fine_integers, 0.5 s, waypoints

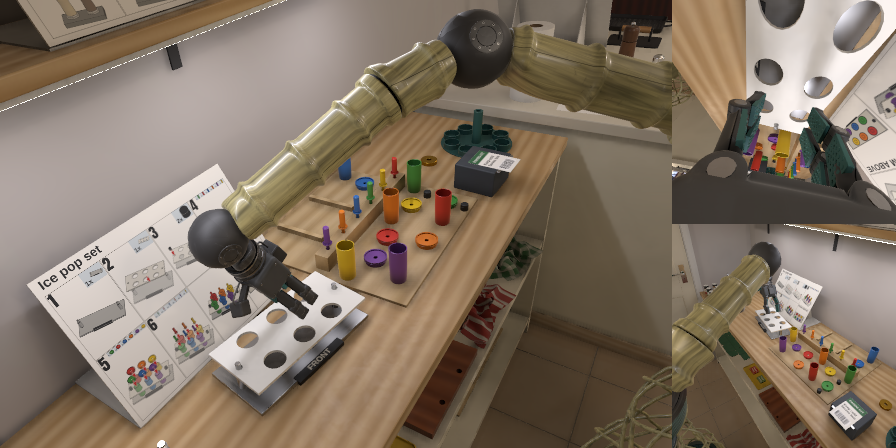R 827 95 981, -19 -45 -87, 91 -40 1, 57. Base. Camera 492 711 1616, 29 -76 -58, -95 -30 -8
82658,9523,98103,23393,15218,-6110,5701,0,0,0

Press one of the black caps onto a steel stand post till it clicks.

77394,147,104619,25422,13414,-5730,5701,-2,0,-2
